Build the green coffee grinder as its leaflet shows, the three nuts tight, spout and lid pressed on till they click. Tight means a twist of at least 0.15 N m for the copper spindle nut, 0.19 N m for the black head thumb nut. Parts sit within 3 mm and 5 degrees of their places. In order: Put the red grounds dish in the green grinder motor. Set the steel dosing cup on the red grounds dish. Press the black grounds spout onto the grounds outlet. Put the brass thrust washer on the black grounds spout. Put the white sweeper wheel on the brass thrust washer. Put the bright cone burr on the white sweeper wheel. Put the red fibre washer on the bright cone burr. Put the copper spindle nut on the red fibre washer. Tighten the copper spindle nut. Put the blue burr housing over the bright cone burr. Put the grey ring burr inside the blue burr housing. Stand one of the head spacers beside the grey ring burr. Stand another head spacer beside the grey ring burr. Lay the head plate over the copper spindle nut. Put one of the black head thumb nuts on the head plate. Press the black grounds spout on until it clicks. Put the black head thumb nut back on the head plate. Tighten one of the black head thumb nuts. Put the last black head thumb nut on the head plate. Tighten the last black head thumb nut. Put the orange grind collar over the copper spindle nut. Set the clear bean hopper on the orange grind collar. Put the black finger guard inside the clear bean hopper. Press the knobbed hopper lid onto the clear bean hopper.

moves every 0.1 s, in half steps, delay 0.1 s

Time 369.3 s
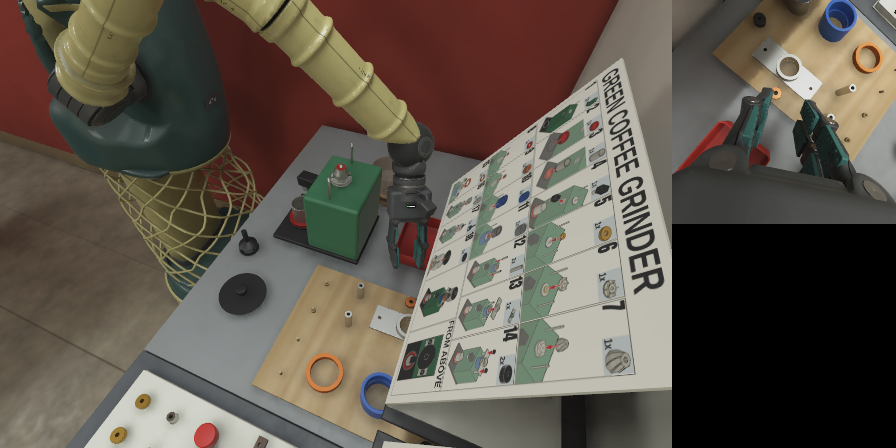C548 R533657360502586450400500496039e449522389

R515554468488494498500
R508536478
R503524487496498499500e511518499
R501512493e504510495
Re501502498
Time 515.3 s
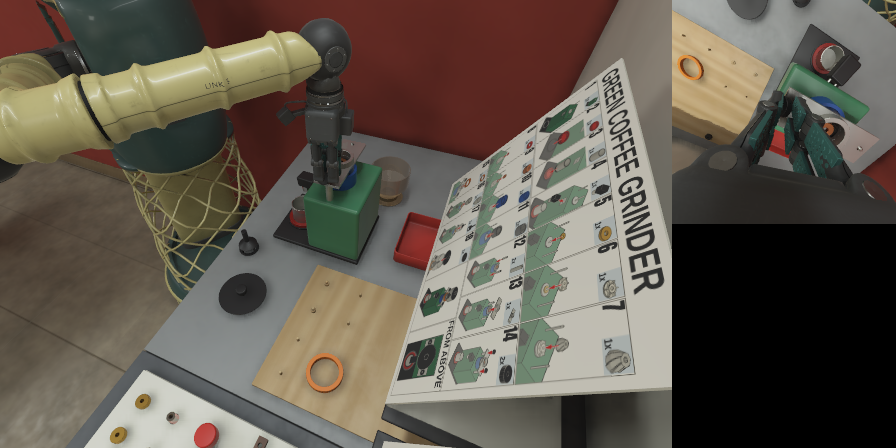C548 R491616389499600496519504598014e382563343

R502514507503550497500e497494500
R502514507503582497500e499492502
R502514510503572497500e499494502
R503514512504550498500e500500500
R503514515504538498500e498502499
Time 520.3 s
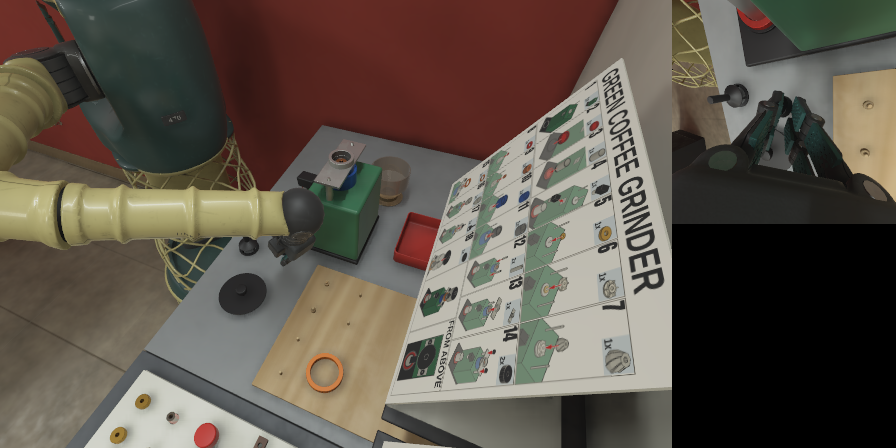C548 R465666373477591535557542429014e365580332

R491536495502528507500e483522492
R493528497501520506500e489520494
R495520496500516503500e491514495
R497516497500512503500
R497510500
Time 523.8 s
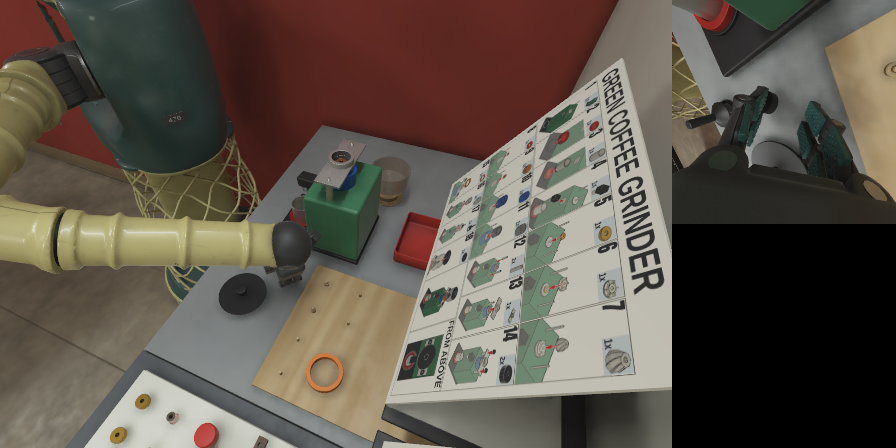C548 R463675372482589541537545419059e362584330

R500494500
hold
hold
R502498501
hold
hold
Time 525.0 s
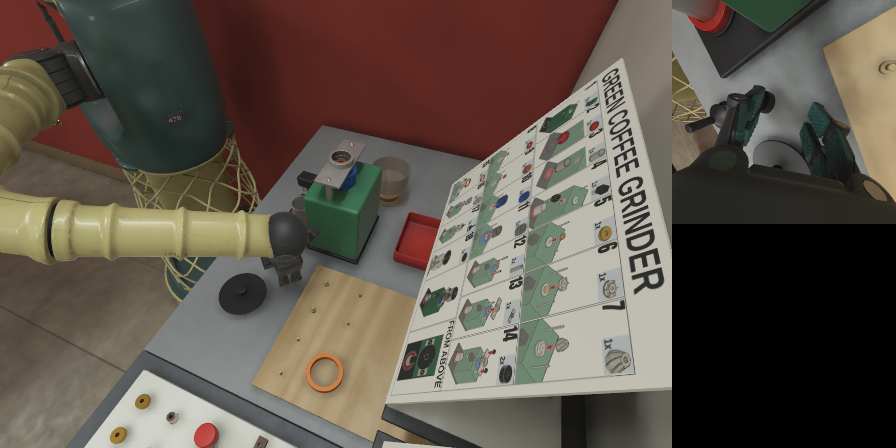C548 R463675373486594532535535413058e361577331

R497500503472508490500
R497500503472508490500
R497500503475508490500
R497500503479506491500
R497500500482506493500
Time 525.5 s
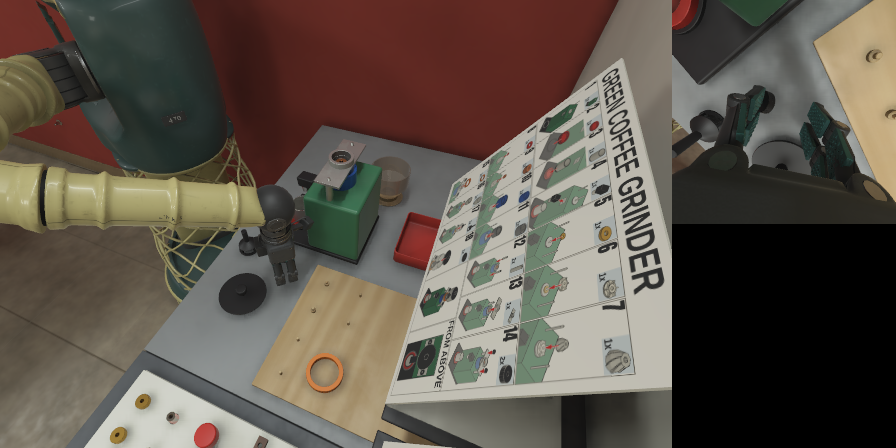C548 R462675373497600509530509405058e361565334

R497500500488504496500
R499500502491502498500e503492503
R500500500
hold
hold
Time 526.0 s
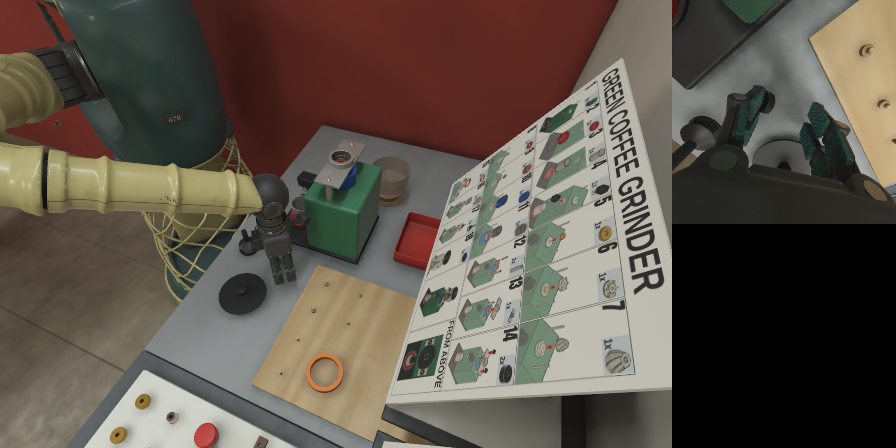C548 R462676373500600500528500404058e362562335

hold
R500502500
R500506500
R500508503
R500508503
R500506500
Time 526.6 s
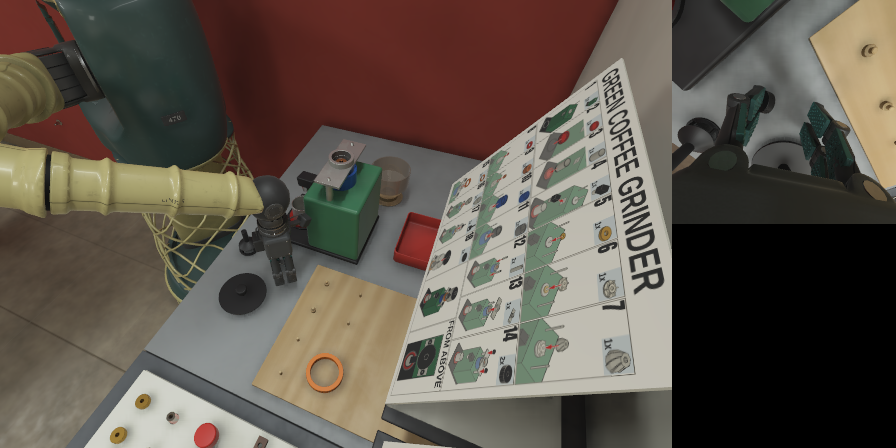C548 R462677373499600500528500404058e363563335

R500500500
hold
hold
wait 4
R501500498
R501502496
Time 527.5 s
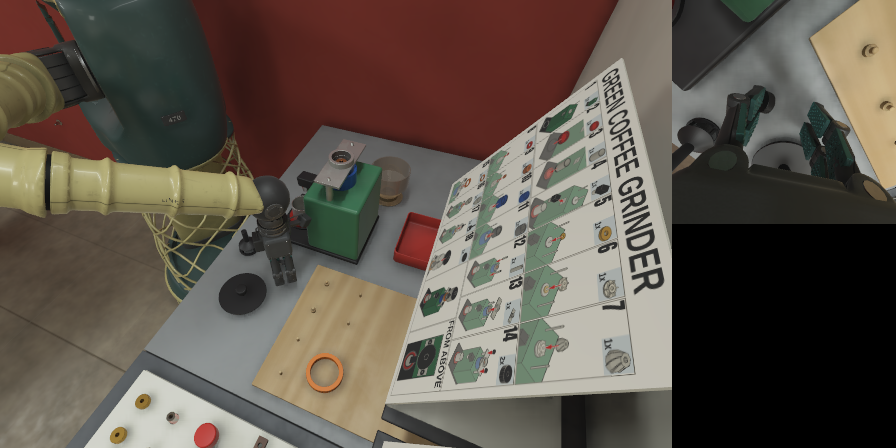C548 R462677373500600500528500404058e363563335

R499502494
R499502494
R499502492
R499502492
R499502492
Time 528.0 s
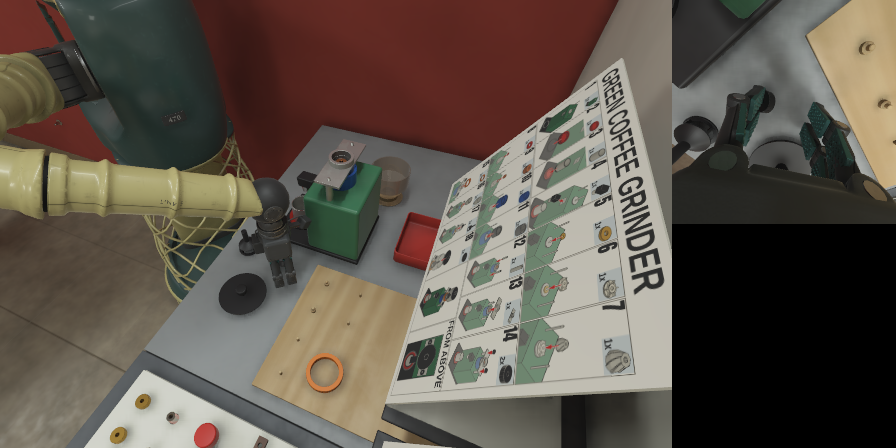C548 R462677372500600500528501404059e362563334

R499502492
R498502490
R499500492
R499500494
R500498497
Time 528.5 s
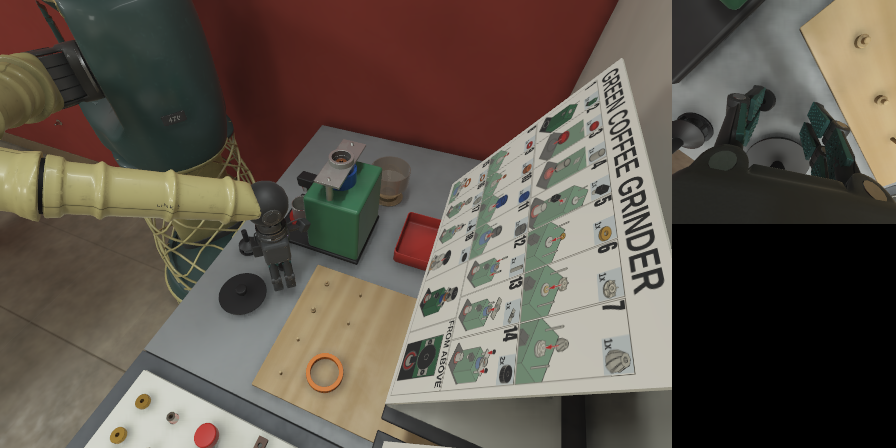C548 R461677370499600500528500404058e361563334

hold
hold
hold
R500486503498502499500
R499470507500504497500
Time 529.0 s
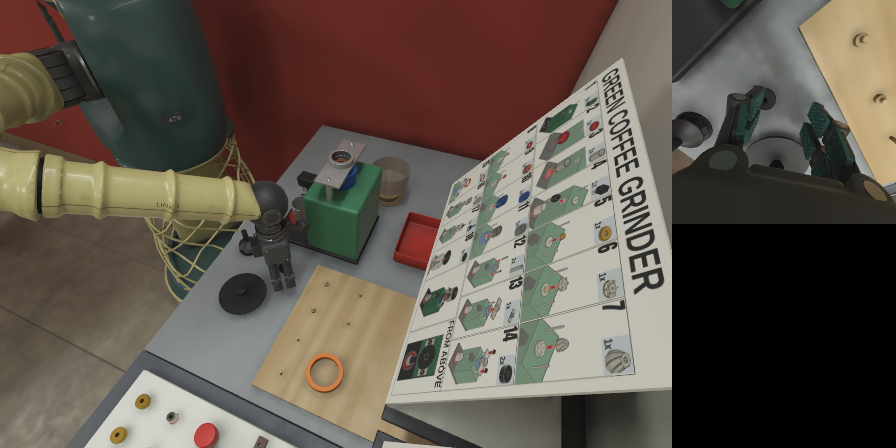C548 R461676370500600500527500404058e361562334

R498452522501512496500e485474503
R496438537501522493500e481460508
R493426551498528490500e482446513
R494416559499530489492e482438519
R496416563500532490500e487436523
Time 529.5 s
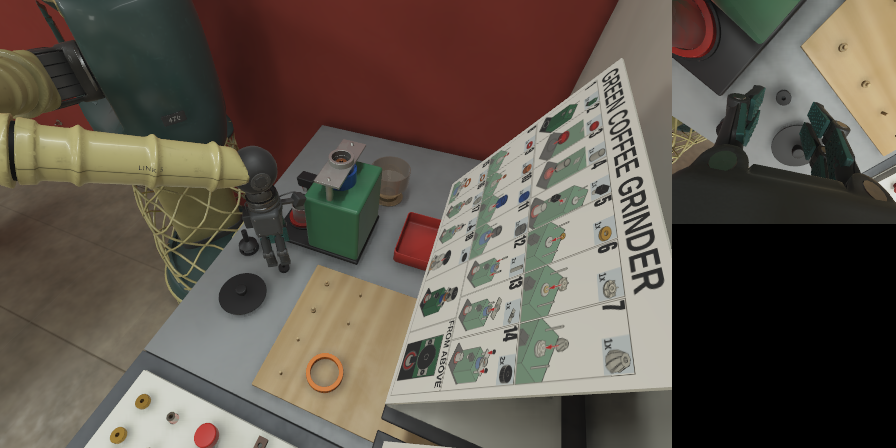C548 R460658380508600498507497400055e356549337

R497420564500534490500e492438527
R503424567499534489500e499438530
R509428569499534489500e508438535
R521438573500534490500e526442541
R532450575502532488500e541446548
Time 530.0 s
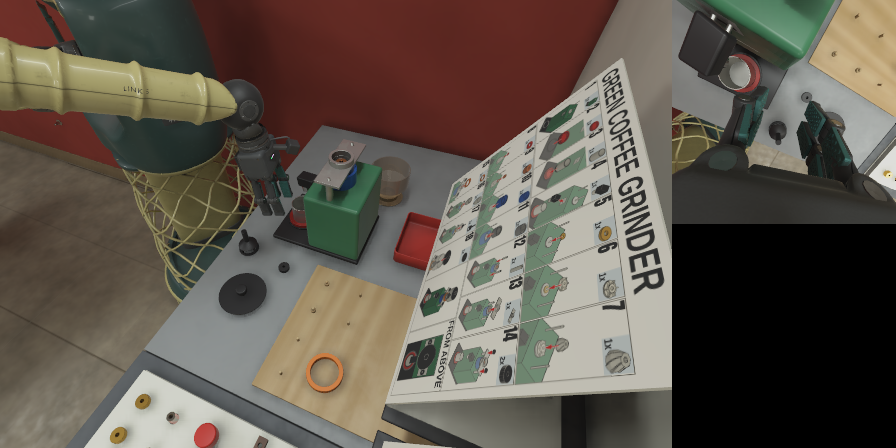C548 R462638398517598493474497403050e358532347

R537464578499532489500e553450553
R537474578499530489500e559456555
R531486566500526490500e554466548
R524496550501520493500e543476539
R516508528501512496500e531490525
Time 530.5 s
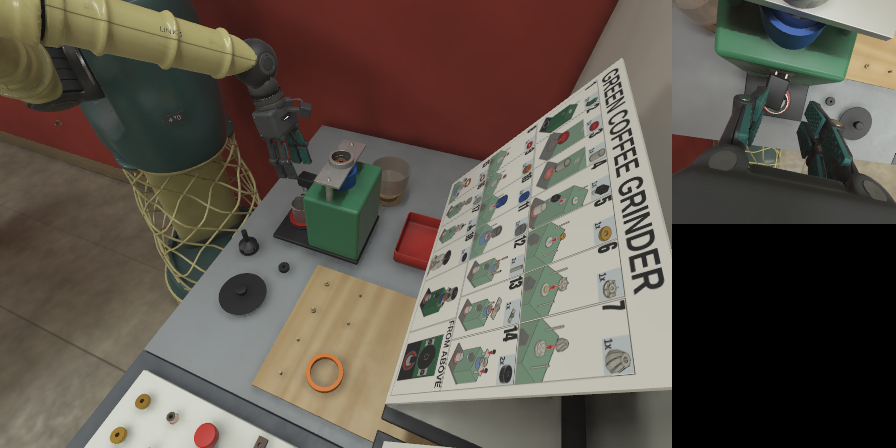C548 R471632417523596487450500413050e372521360

R510514513500506497500e521502509
R506510502e510506500
Re501504498
R500500500
R499500502
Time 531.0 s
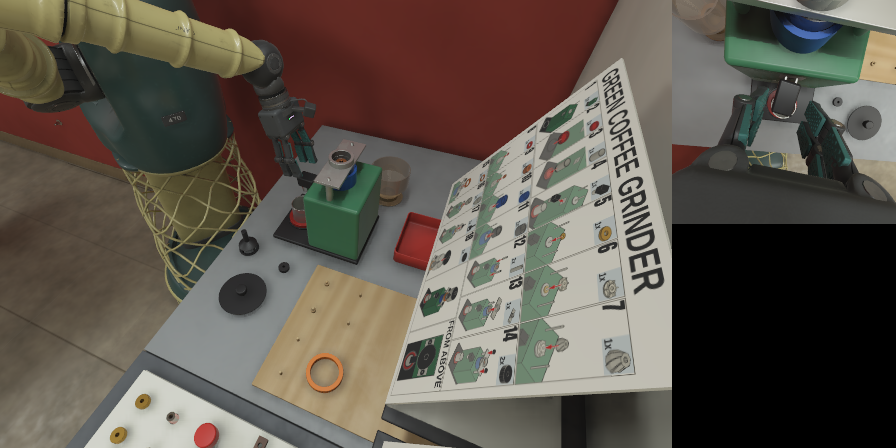C548 R472634418524596486448500415050e375521362

hold
hold
R504512498501504498500
R508524496
R508528496501504498500
R508526496
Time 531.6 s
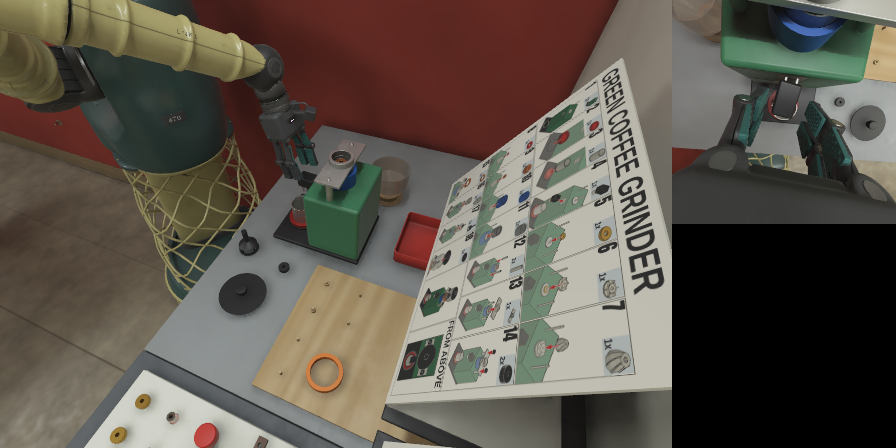C548 R473638418524596486446501416050e377523362

R505524497
R505522497e514514496
R507520498e512514494
R504516498e510510498
hold
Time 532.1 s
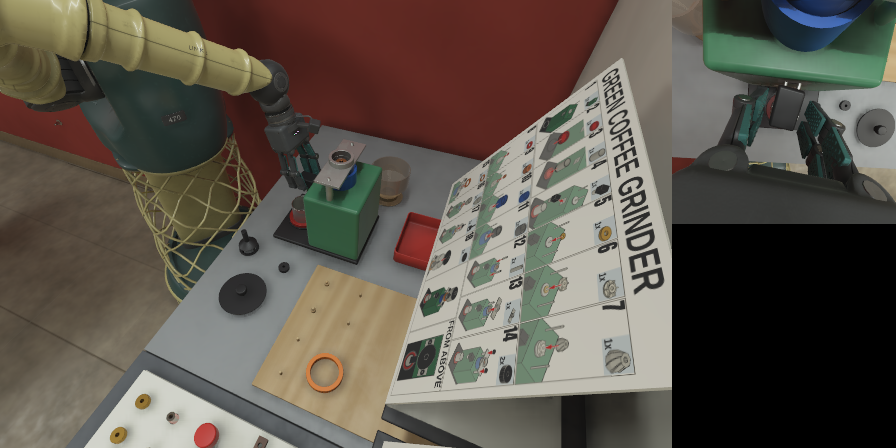C548 R475644417524596486445502416050e381526361

R500502500
R500500500500500500470
hold
hold
hold
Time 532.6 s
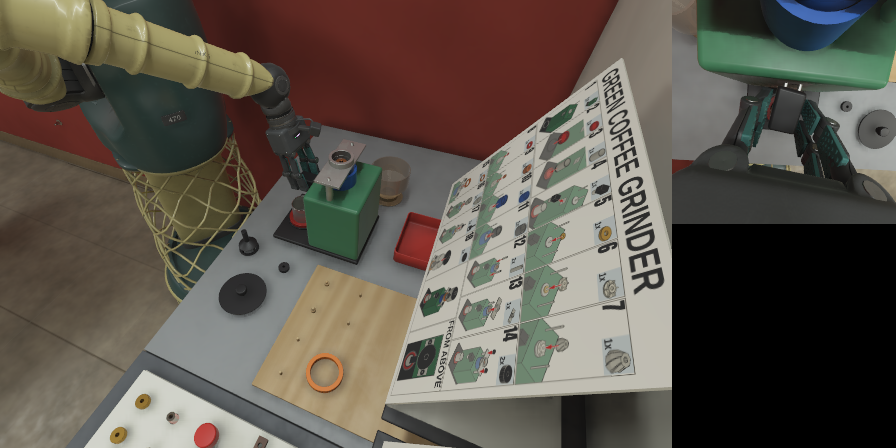C548 R475644417525596486445502416032e381526361

hold
hold
R498498499500498503500
R497498497502490507500
R497496495504484511500
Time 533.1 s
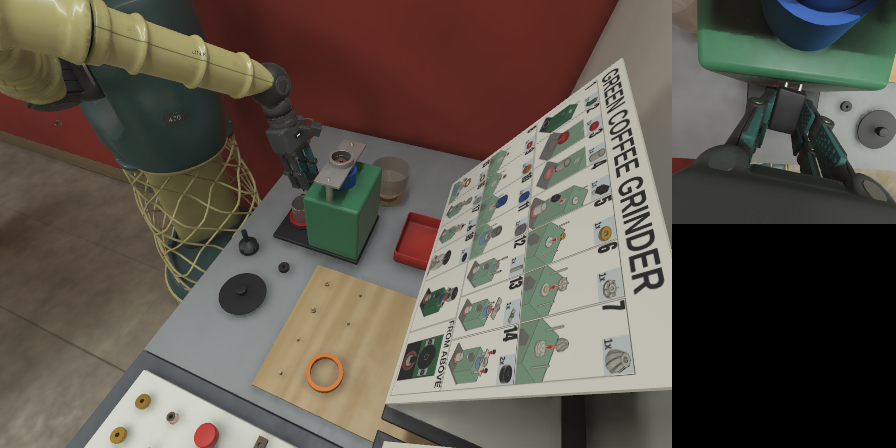C548 R475644417523597488448501414031e380527360

R497494495506482512500
R498494496504484511500
R499496494502488510500
R501498496502492507500
R503498497
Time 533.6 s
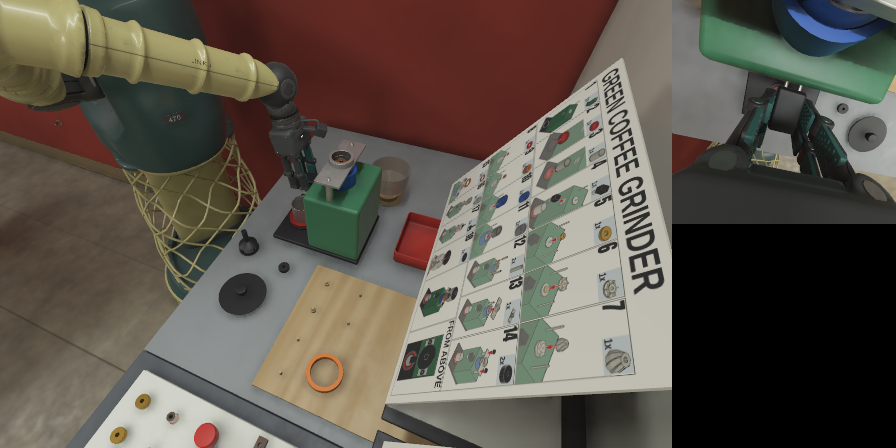C548 R474643415515599494460500408031e379531357

R504500498
R504500498e503508497
R504500498500500500500
R504500498
R504500498
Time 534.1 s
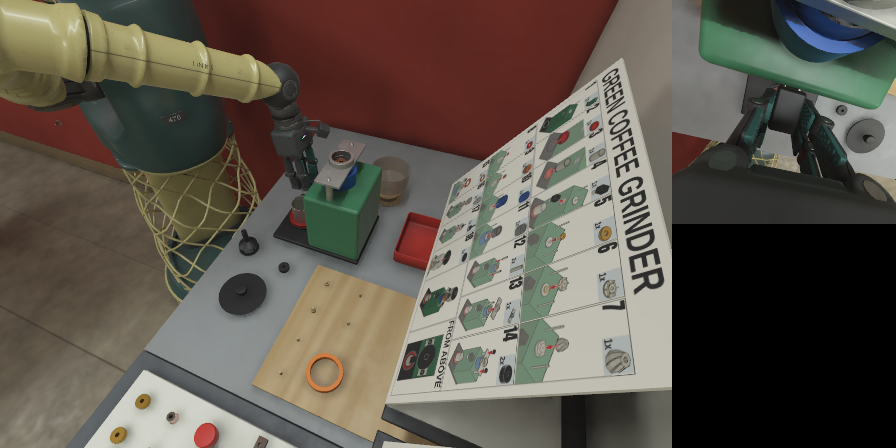C548 R475643415514599494461500408031e379532356

R506500499
R507500498
hold
R508500496
hold
R500500500
hold
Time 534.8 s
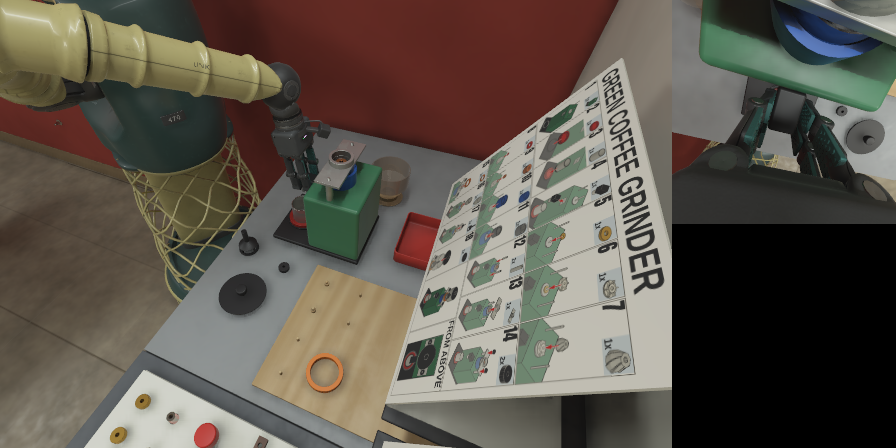C548 R476643415514599494461500408031e380532356

hold
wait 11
R497500500
hold
hold
hold
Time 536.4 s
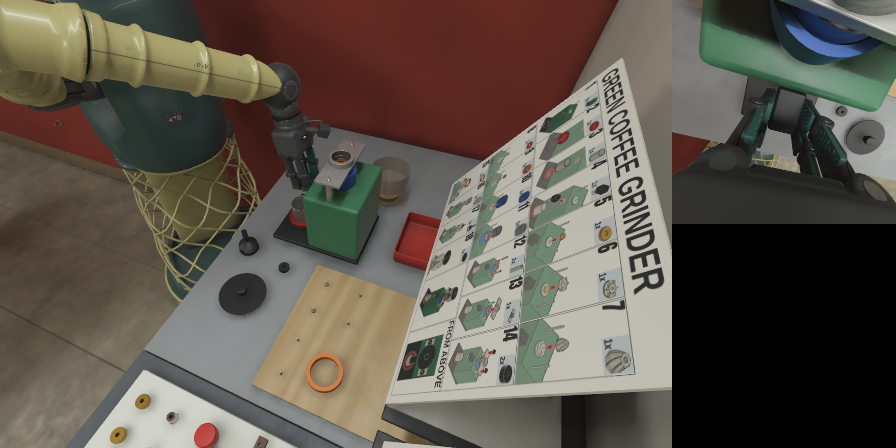C548 R476643415515599494461501408031e379532356

R500500500500500500500
hold
hold
hold
R500500500500500500515
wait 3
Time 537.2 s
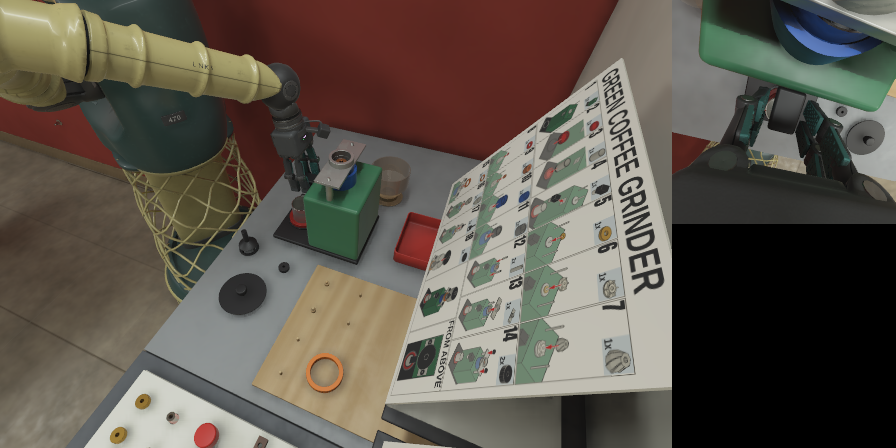C548 R476643415515599494461501408046e379532356

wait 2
R496482502
R492464504499500502500
R490454502e479480501
R488454498500496503500e474488494
R477454487502486504500e460492486
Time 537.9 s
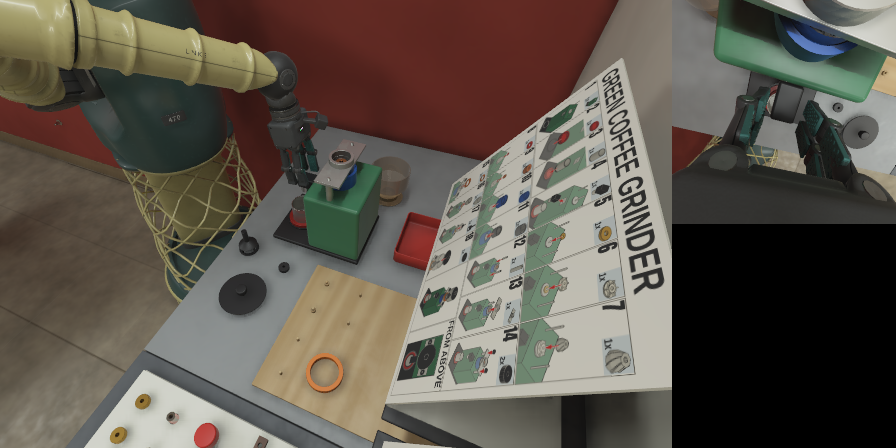C548 R474635415514599494461500408046e375528356

R468456477501476506500e450500476
R463480460499472507500e451516466
R468510444501472508491e457532461
R477542433502474507500e466544460
R484562428501476506500e476554460
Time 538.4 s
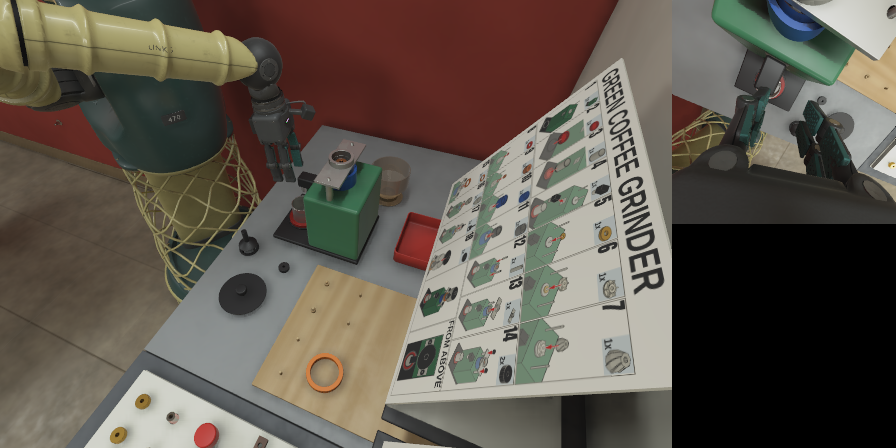C548 R466631405510599497483499401041e362534347

R487572430499476507500e484560462
R488576434499474507500e491558467
R489580440499472507500e494556472
R490582446498472506500e499556476
R493582451499476504500e502554478
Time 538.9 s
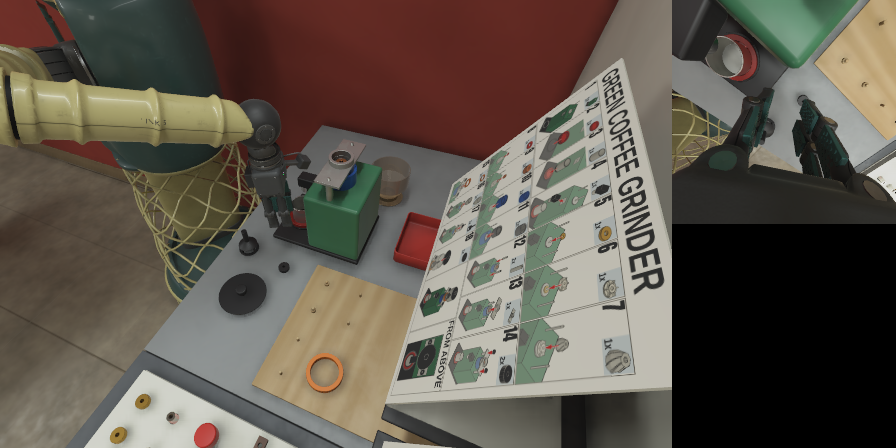C548 R462652387504600500508500400037e360550338

R495578455499480504500e502548481
R495568465499486504500e506542487
R496554479500490503500e508534491
R499538489499494502500e507522495
R500526497
